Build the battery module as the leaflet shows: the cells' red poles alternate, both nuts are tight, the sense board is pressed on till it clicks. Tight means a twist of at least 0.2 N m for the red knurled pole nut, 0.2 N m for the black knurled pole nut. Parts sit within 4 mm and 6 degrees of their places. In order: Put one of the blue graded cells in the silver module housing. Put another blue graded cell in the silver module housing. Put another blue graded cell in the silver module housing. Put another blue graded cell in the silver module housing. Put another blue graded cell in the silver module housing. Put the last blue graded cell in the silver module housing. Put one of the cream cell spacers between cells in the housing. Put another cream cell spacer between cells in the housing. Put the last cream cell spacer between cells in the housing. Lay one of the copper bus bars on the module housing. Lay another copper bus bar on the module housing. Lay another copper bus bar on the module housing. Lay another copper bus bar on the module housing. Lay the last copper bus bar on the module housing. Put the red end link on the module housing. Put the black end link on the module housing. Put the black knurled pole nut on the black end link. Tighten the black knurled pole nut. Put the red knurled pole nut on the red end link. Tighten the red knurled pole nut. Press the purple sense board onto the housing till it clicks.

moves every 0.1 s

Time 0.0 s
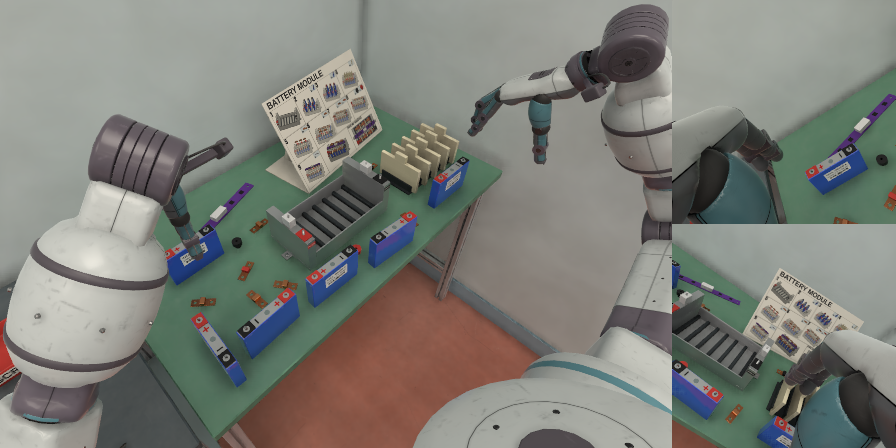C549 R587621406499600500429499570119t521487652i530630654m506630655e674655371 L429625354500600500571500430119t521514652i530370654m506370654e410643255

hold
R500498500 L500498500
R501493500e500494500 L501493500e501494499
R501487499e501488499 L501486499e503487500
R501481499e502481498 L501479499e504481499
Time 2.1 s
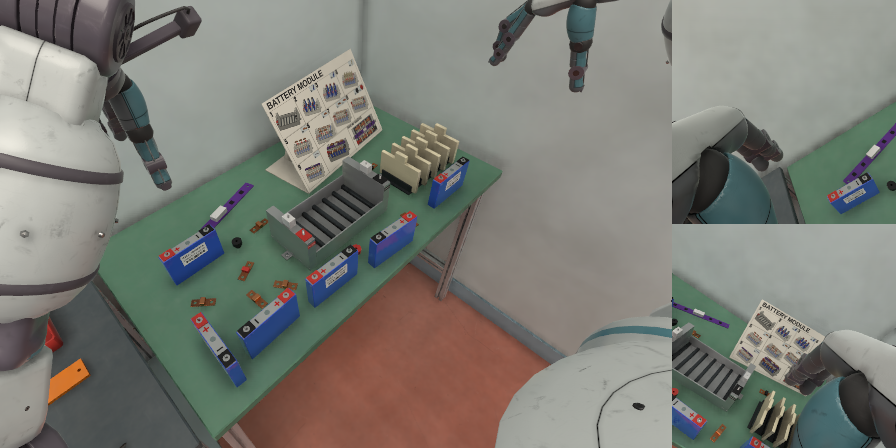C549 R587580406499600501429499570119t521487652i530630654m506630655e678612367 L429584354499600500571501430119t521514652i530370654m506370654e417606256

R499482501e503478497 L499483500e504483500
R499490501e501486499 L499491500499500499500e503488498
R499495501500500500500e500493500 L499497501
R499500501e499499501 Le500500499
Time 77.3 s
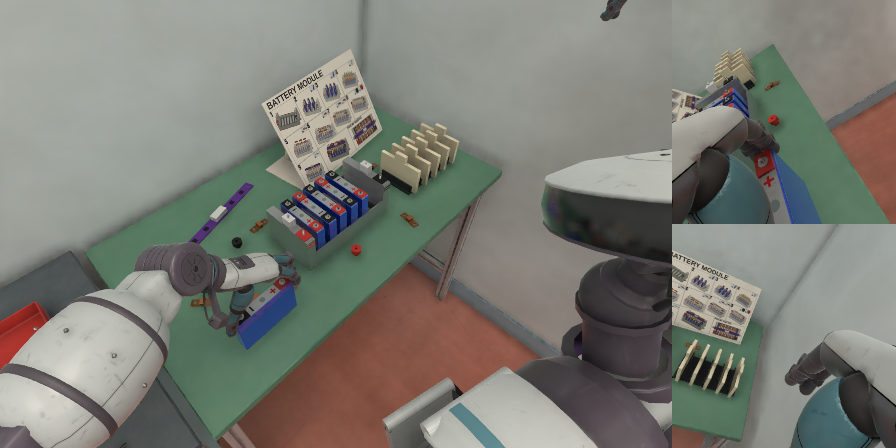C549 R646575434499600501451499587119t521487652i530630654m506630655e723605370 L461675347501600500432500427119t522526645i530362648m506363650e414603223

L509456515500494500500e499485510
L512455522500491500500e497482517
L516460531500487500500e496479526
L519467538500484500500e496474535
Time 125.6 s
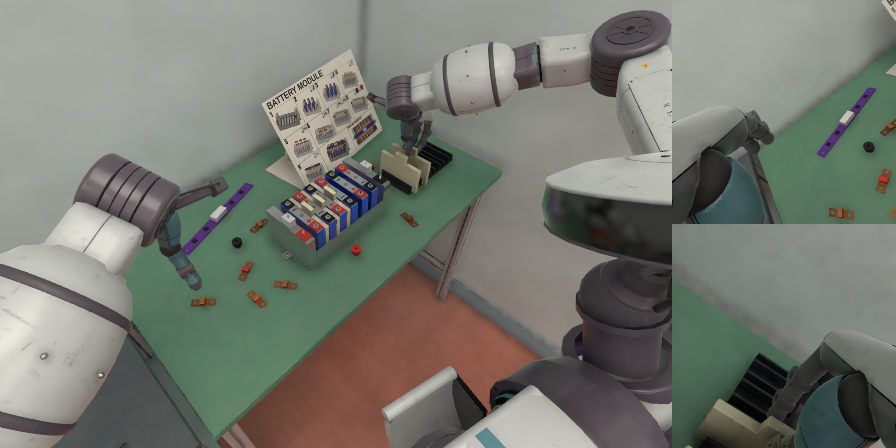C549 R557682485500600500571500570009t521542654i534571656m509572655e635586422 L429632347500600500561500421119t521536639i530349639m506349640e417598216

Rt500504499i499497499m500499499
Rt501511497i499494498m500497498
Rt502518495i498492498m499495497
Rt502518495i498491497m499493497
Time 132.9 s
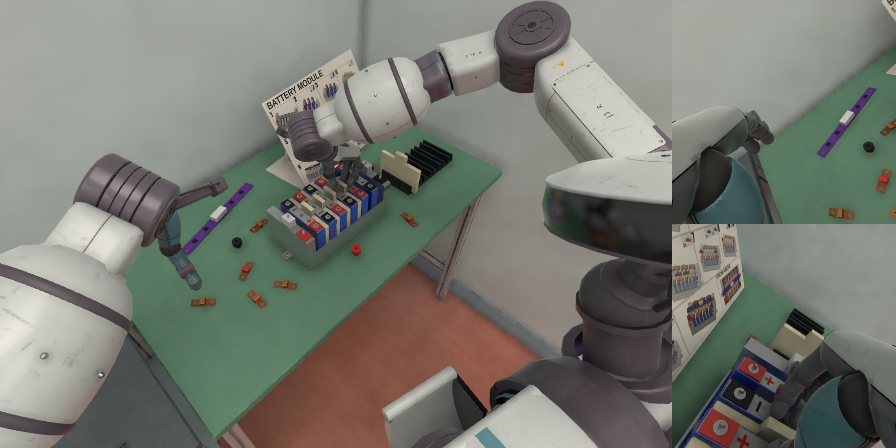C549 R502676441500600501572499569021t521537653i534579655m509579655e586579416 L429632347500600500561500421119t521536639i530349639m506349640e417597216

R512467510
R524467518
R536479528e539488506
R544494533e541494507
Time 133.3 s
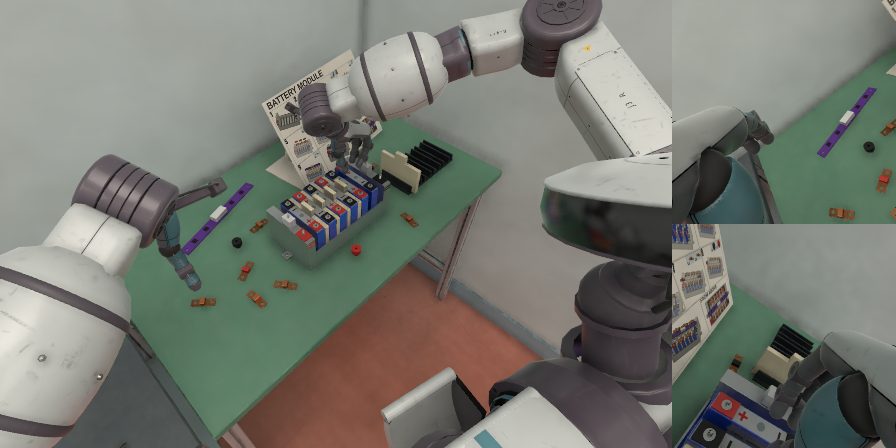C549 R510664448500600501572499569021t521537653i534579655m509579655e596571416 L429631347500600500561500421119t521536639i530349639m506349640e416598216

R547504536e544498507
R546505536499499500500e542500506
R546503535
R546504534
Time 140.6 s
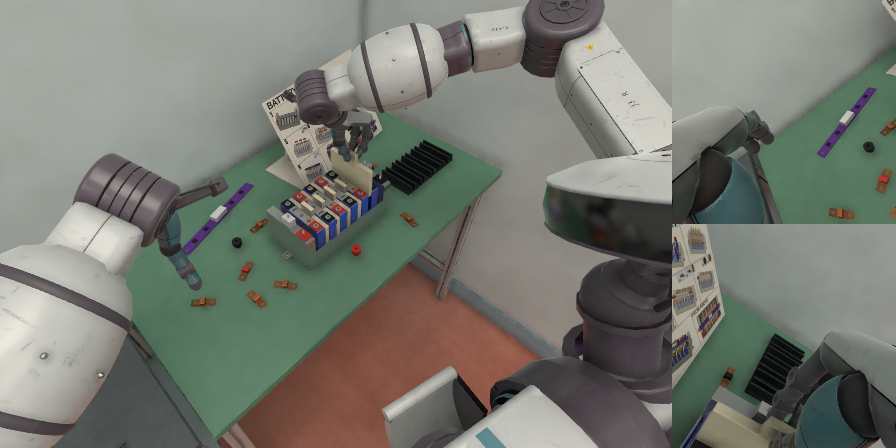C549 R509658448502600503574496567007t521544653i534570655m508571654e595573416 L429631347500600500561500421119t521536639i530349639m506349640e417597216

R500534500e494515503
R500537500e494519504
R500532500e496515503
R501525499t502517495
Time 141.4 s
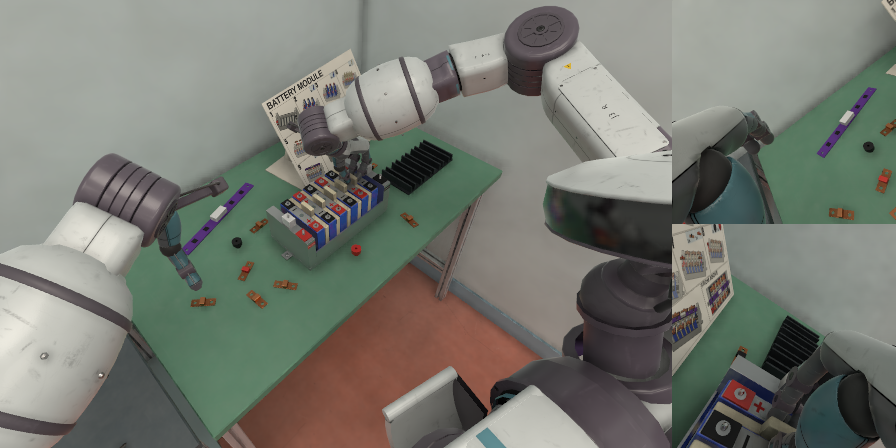C549 R509678448502600503574496567007t520544653i534570655m508571654e591582418 L429631347500600500561500421119t521536639i530349639m506349640e417597216

hold
Rt501508497i499495498m500496498
R500501500t499500500i500499500m500499500
Rt500499500i500501500m500501500
hold
Rt500499500i500501500m500501500
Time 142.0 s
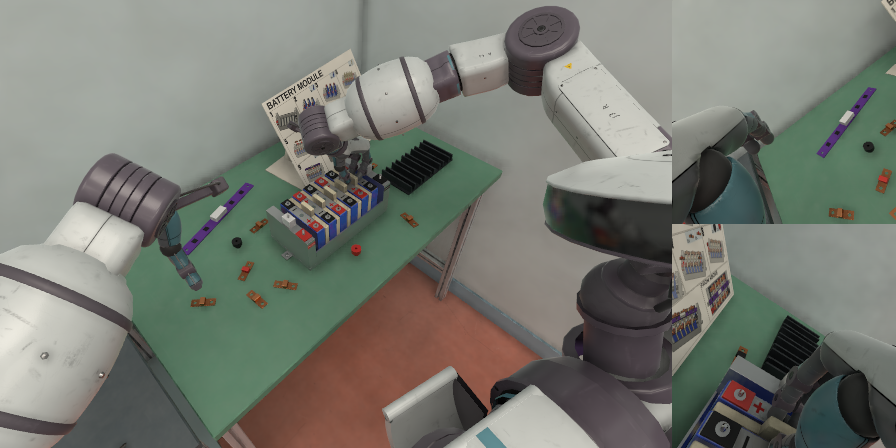C549 R509678448502600503574496567010t520543653i534573656m509574655e592582418 L429632347500600500561500421119t521536639i530349639m506349640e417597216

Rt500498500
Rt500494500i499505499m500505499
Rt501491500i500511500m500507499
Rt501491500i500507499
Rt501493501i500502500m500501501
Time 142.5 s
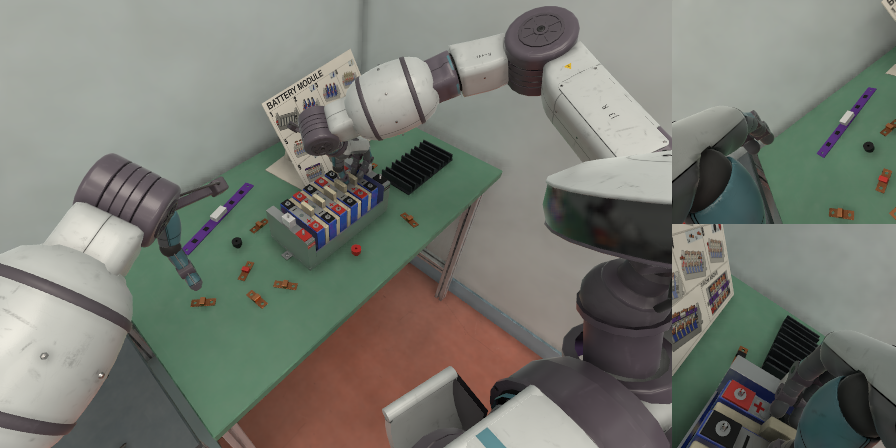C549 R509678448502600503574496567023t521537652i534581655m509580654e592582418 L429632347500600500561500421119t521536639i530349639m506349640e417597216

Rt501495501i500498500
Rt501496501i500498500
Lt500498501i498503502m500506502
Rt501497501 Lt501492506i496509507m500538504
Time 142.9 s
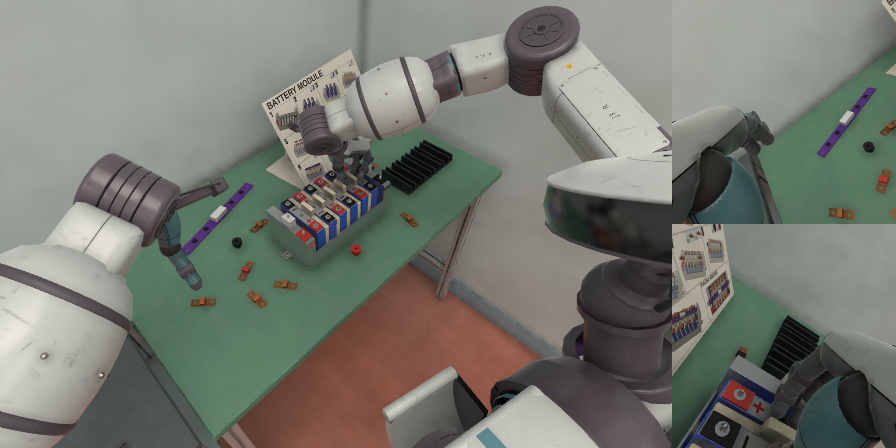C549 R509678448502600503574496567024t521535653i534579655m509579655e592582418 L429631347500600500561500421119t521535640i529351640m506354642e417597216

Lt503486510i494515511m501578484
Rt501498501 Lt498482510i493512508m502579463
Lt502486507i496514507m502549457
Rt501498501 Lt499492503
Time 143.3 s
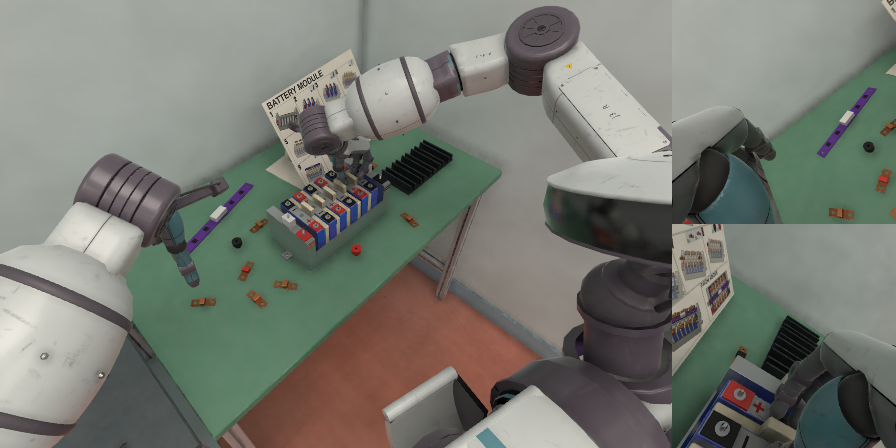C549 R509677448502600503574496567023t521535653i534579655m509579655e592582418 L429631347500600500561500421091t522516651i522367652m508442603e417597216

Lm501505489
Rt501498501 Lm500503492
R500500500 L499501501t499494501i499501500
R500492500t501498500 L497509505500503500500t500490501i500504501
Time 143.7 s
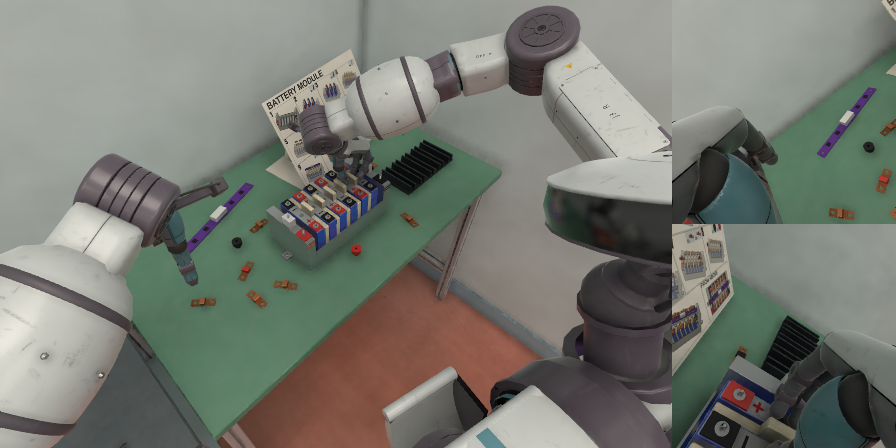C549 R509677448502600503574496567023t522535654i534579655m509579655e592582418 L429632348500600500561500421081t521510652i522372653m508446593e417597216

R502481500500499500500t501499500 L493519510500507500500t500488501i500507501
R515472499500495500500 L489530515500511500500t500489500i500509501
R530470498500491500500t500502500e542473501 L487538518500514500500t500490500i500510500
R543472499499488500500t499503500e554473501 L486543521500515500500t500490500i500510500
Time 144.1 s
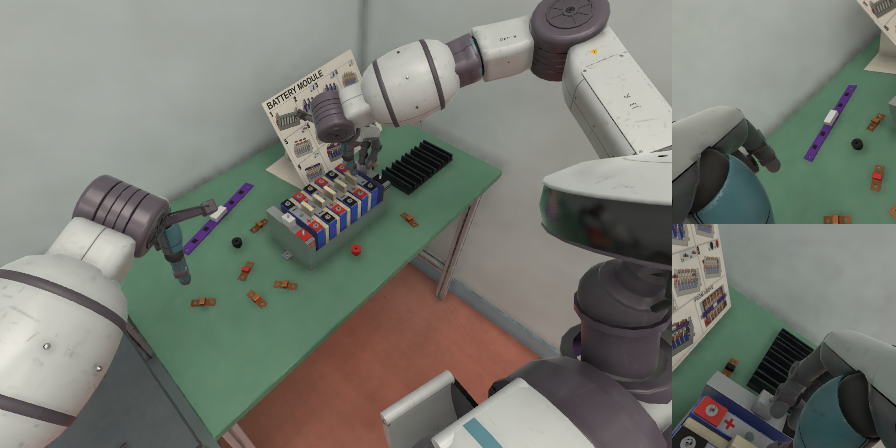C549 R517666448502600504568496574023t522535654i534579655m509579655e601575418 L424645354500600499547499412060t522496653i522384654m508446593e416599217

R548475498499486500500e563477500 L486544522500516500500t500490500i500510500
R549478498499485500500e566482498 L486546521501515500500t500489500i500510500
R548478498499485501500e568486495 L487548519501514500500t500489500i500510500
R548478498498486500500e568489492 L488549516501512500500t500489500i500510500
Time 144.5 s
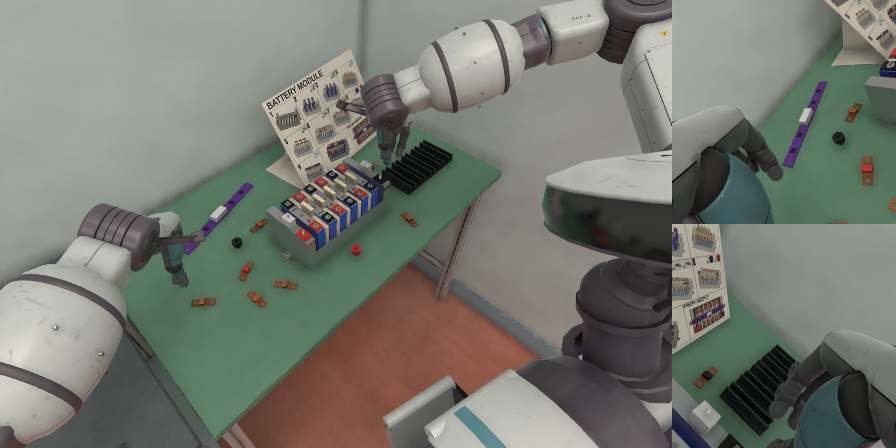C549 R537657447500600503550497586021t521537654i534579655m509579655e628567418 L418664362500600499527499404040t522483653i522397654m508446593e414601222

R548477498498486500500 L490549515501510500500t500491500i500510500
R548478497499486500500e573509489 L492551512501508500500t500491500i500511500
R549478498499486500500e575516486 L493552510501507500500t500492500i501511500e497507516
R549478498499485500500e573523483 L495550507501505500500t500492500i501511500e496506515
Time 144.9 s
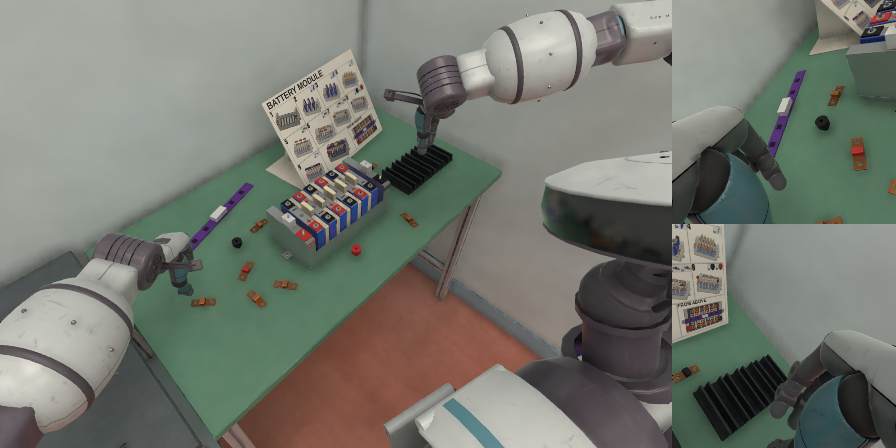C549 R557647446500600502531498595021t521537654i534579655m509579655e657569413 L415685367500600499516499401023t521472653i522411654m508446593e412604229

R548477498499485500500e571526479 L497546505501503500500t500500499i500502500
R547480498499486500500e566524475 L499539502500502500500t500503500
R544480498498487500500e559523473 L499527501t500500501i500501500
R534483498499490500500e544525479 L499514500t500497501i500504501
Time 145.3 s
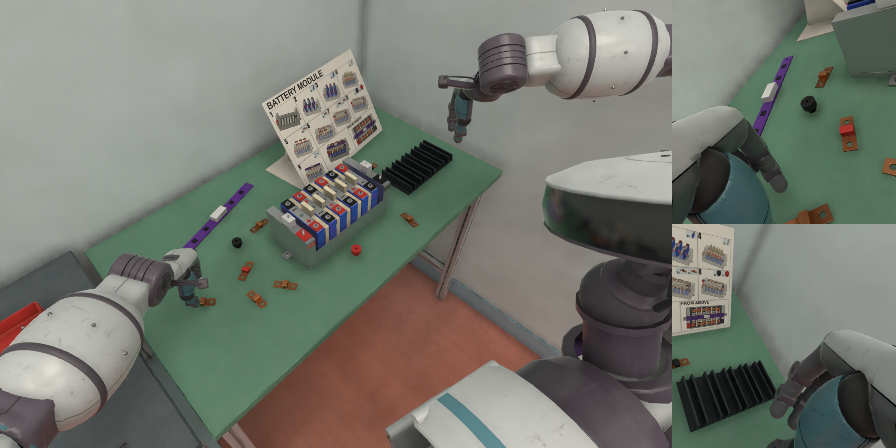C549 R576639445500600501512499599021t521537654i534579655m509579655e685579403 L414699368500600499514499401021t521471653i523413655m508446593e411606235

R525489499499493500500 L500505500t500495500i500504500
R513495500 Lt500495499
Lt500498500
hold
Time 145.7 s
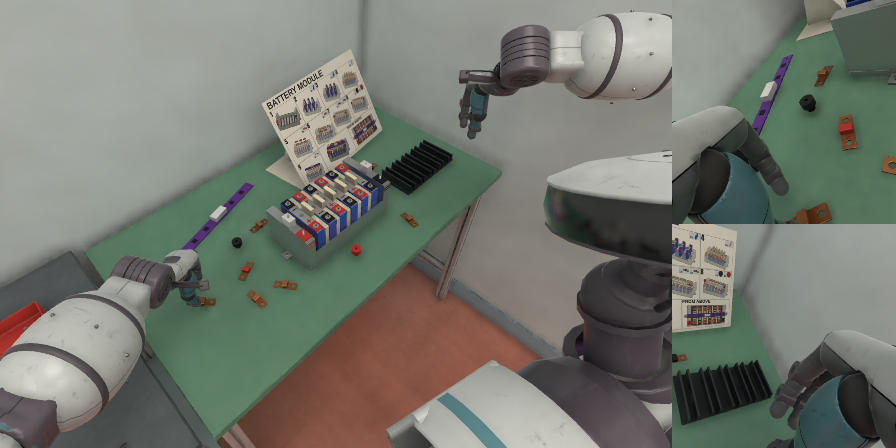C549 R581637444500600500507500600021t521537654i534579655m509579655e693584398 L414700368500600499514499401015t522467653i523416654m508446593e411606235

hold
L500511500
L501522501
L501525501
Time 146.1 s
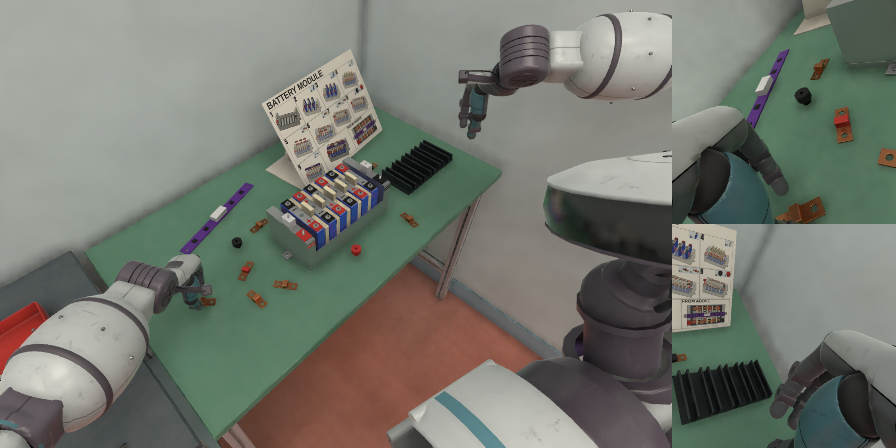C549 R581637444500600500507500600021t521537654i534579655m509579655e693584399 L415705368500600499514499401015t522467653i523416654m508446593e411608236

L499519501
L499511500
L500504499501500500500
L501503499
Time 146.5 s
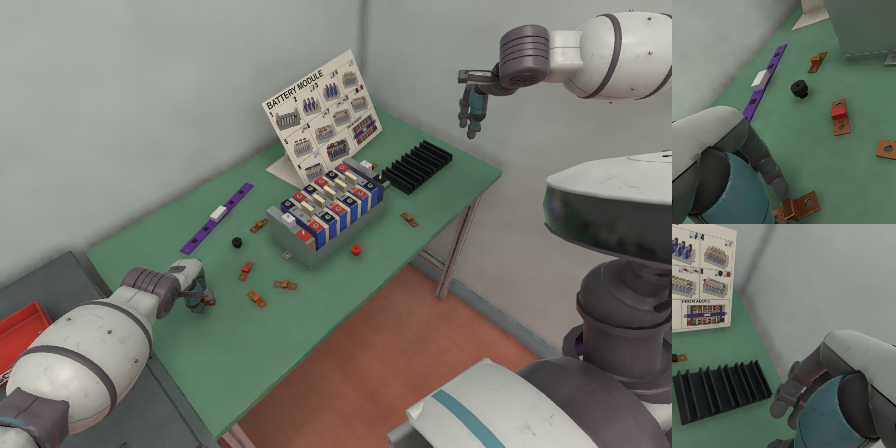C549 R581637444500600500507500600021t521537654i534579655m509579655e693584399 L414709368500600500514500401015t521466653i523416654m508446593e411609238

hold
Lt500499500
L500502500t500496500i500503500
L500501500
Lt500495500i500504501
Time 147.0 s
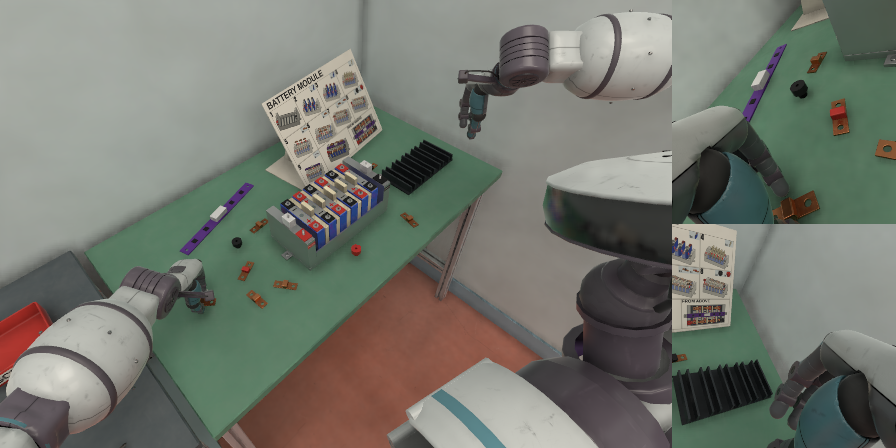C549 R581637444500600500507500600021t521537654i534579655m509579655e693584399 L414709368500600500514500401013t521465654i523418655m508446593e411609237

Lt500494500i500504501
Lt501494500i501505500
Lt500495500i501507500
L500500499t500499500i501508500
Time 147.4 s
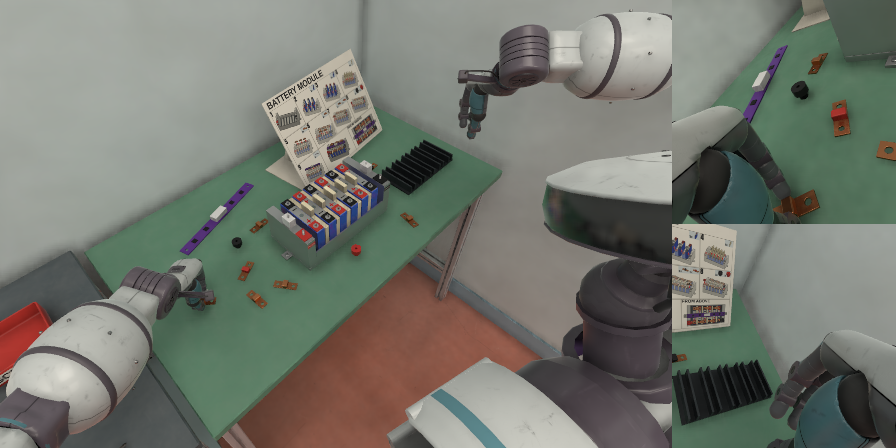C549 R581637445500600500507500600021t521537654i534579655m509579655e693584399 L414708368500600500514500401005t521460654i523422656m508446593e411609237

L500495499t501495498i501507498m500500499
L500488499t501489496i502511496m500500496
L500483500t502483495i502513495
L500484500m501500496
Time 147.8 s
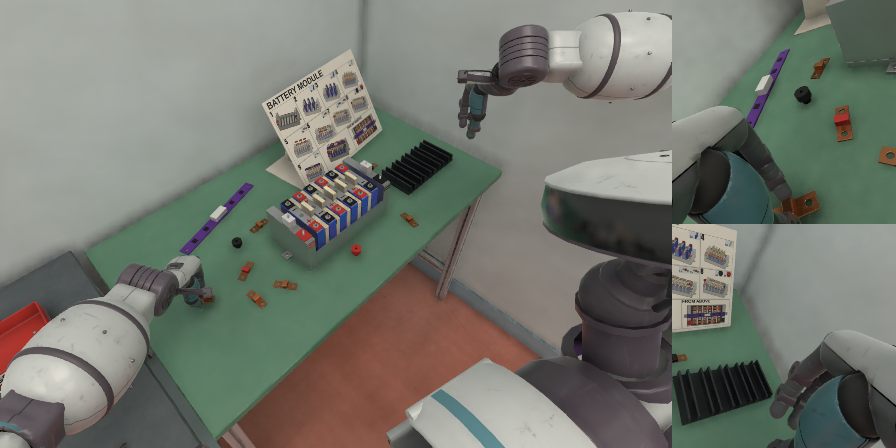C549 R580637445500600500507500600021t521537654i534579655m509579655e693584399 L414704368500600500514500401004t521459653i524424655m508446590e411608236

L500490500i502514496m501500496
Lm500500496
Li502514495m500500496
hold
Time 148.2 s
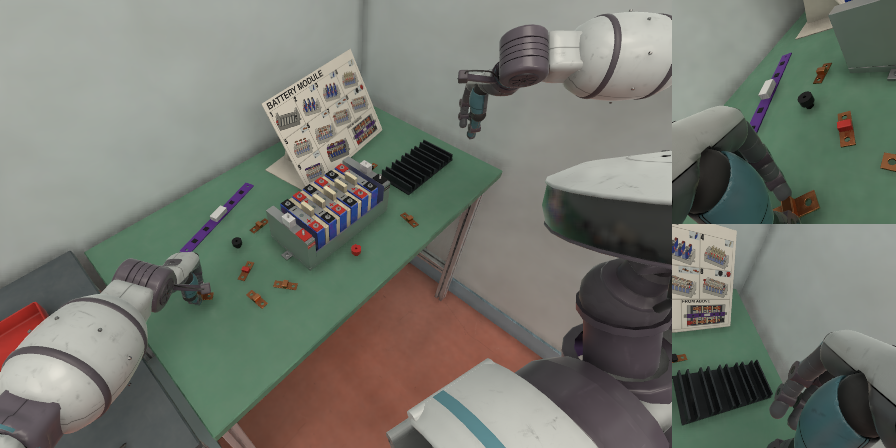C549 R581637445500600500507500600021t521537654i534579655m509579655e693584399 L414702368500600500514500401003t521459653i524424655m509446585e411608235

L500498500m500500496
L501488501e500493500
L503476502500499500500m500500497
L508464508500497500500m500499498
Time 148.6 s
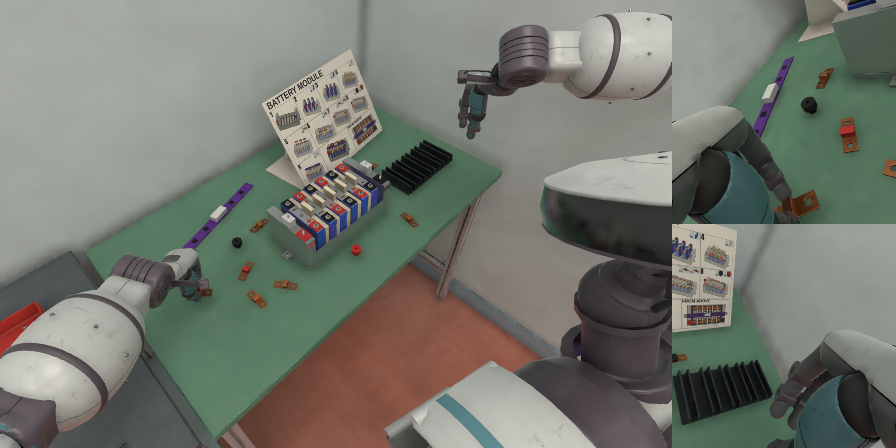C549 R581637445500600500507500600021t521537654i534579655m509579655e693584399 L415697369500600500514500401003t521459653i524424655m509446581e411606234

L514458514500495500500
L522461524500492500500
L529470531499490500500e497487533
L534481537499488500500e497486545
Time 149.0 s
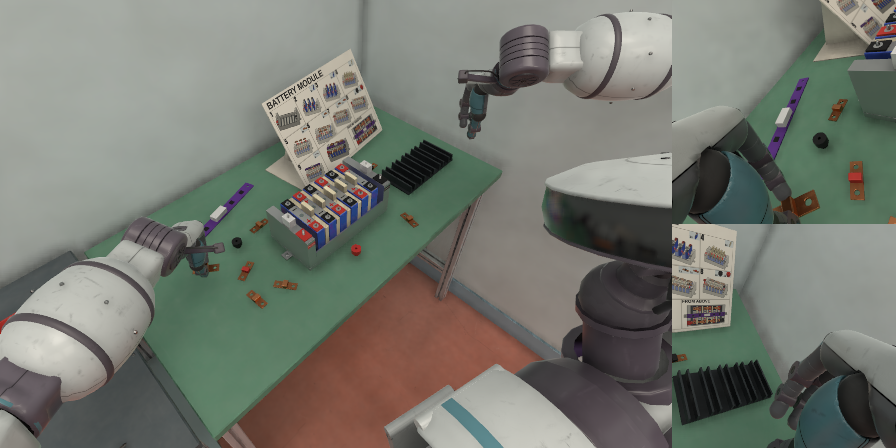C549 R581637444500600500507500600021t521537654i534579655m509579655e693584399 L423682377500600500525500403004t521459653i524424655m509445579e411602241

L536486540500487500500e498486549
L537491539500486500500
L537489539500486501500
L537490539500487501500
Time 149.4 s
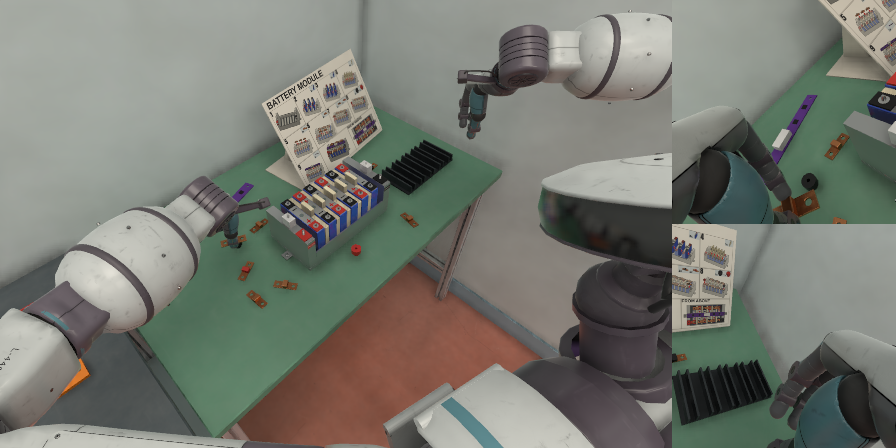C549 R581637445500600500507500600021t521537654i534579655m509579655e693585399 L438677394501600500543500410004t521459653i524424655m509445579e411597263

R500500500500499500500 L537491539500487501500e510489560
L537491540500486500500e514488562
R500500500500500500500 L537489541501486500500e517488561
L538493538500487501500e520495561
